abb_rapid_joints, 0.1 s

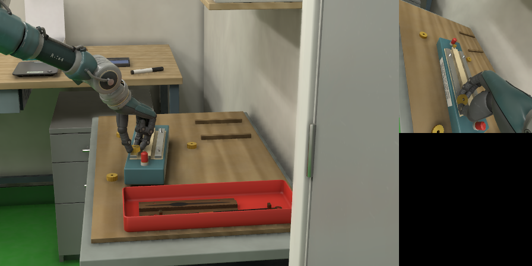R joints 40 80 -74 110 81 -25 -18, 424 -283 81, 0 -1 -100, 74 67 0, 17, tips 14 31 124, 24 62 125, 6 63 125, -10 42 56, -22 41 51. Torso joints 792. Base. Camera 414 -1785 623, 10 94 -32, 99 -11 0
MoveAbsJ [39.5,80.3,-73.9,109.7,80.5,-25.4,-17.6], vmax, fine, tool0;
g_MoveTo 16.7;
Set_thumb [13.9,30.6,124.0];
Set_index [23.6,61.9,125.1];
Set_middle [6.3,62.7,125.4];
Set_ring [-10.3,42.2,56.2];
Set_little [-21.9,41.4,51.2];
Set_torso [792.0];
Set_base [0.0,0.0,0.0];

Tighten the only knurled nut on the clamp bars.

MoveAbsJ [36.1,80.9,-72.1,113.8,54.5,-25.5,16.7], vmax, fine, tool0;
g_MoveTo 1.7;
Set_thumb [18.0,56.4,114.9];
Set_index [21.4,50.2,121.1];
Set_middle [5.5,47.9,118.6];
Set_ring [-10.7,42.4,56.2];
Set_little [-21.3,40.8,52.0];
